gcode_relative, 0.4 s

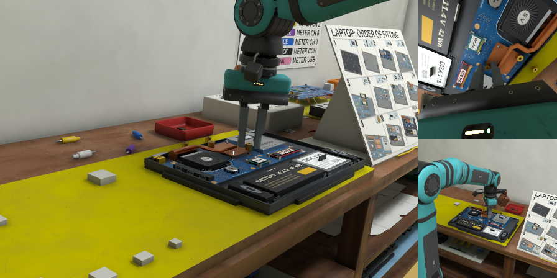R 566 -147 855, 0 0 -100, 91 42 0, 18. Camera 317 675 1086, 36 -90 -27, -91 -39 10

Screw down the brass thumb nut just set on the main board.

G91 G1 X0.2 Y0.4 Z0.8 A-0.4 B0.1 C47.5 S17.6
